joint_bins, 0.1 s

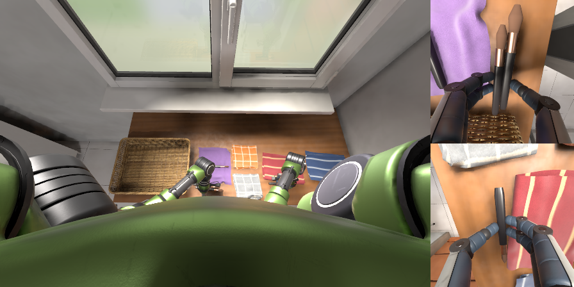R joints 38 -14 87 -25 -106 -37, 211 -381 48, -3 0 -100, 100 0 -3, 10, tips 0 -14 145, 12 13 147, -12 12 147. L joints -44 -16 88 24 -105 36, 191 57 46, 0 0 -100, -99 12 0, 25, tips 0 21 145, 12 -21 146, -12 -21 146. Torso joints 786. Base. Head 0 69. Camera 87 0 1016, 36 0 -93, 0 -100 0

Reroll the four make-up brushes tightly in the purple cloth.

118 127 130 135 126 137 0 128 128 128 128 128 128 128 128 128 133 135 123 126 126 126 20 128 128 128 128 128 128 128 128 128 128 128 128 128 128 128
